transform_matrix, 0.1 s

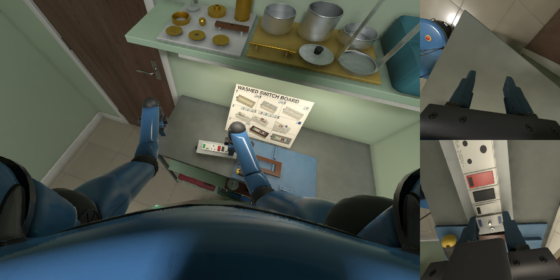R 482 -113 905, 0 0 -100, 99 -15 0, 44. L 585 288 942, 0 0 -100, 99 15 0, 50. Base. Camera 94 2 1752, 47 1 -88, 2 -100 0
right matrix: 0.151 0.989 0.001 0.482 0.989 -0.151 0.000 -0.113 0.000 0.001 -1.000 0.905; gripper: 0.044
left matrix: -0.146 0.989 0.000 0.585 0.989 0.146 0.000 0.288 0.000 0.000 -1.000 0.942; gripper: 0.050
base: 0.000 0.000 0.000

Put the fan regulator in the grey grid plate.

right matrix: 0.151 0.989 0.001 0.482 0.989 -0.151 -0.001 -0.114 0.000 0.001 -1.000 0.895; gripper: 0.030
left matrix: -0.146 0.989 0.000 0.585 0.989 0.146 0.001 0.288 0.001 0.000 -1.000 0.942
